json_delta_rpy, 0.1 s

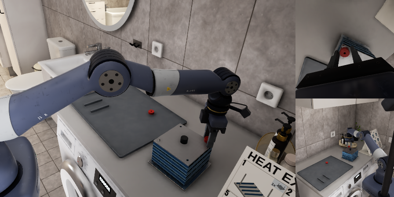R 716 -152 124, -1 0 -100, -50 -87 0, 38. Base. Camera 239 -547 618, 42 75 -51, 88 -47 5

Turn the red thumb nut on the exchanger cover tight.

{"arm": {"grip": 0.00}}
